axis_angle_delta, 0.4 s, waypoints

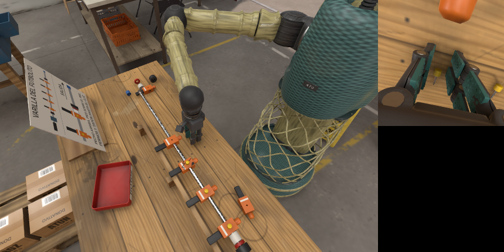R 669 -219 21, 0 0 -100, -19 -98 0, 29. Base. Camera 983 157 734, -38 -48 -79, -75 66 -4

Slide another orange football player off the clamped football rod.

position: 0.0 0.0 6.5; rotation: -0.12 -0.99 0.11 0.2
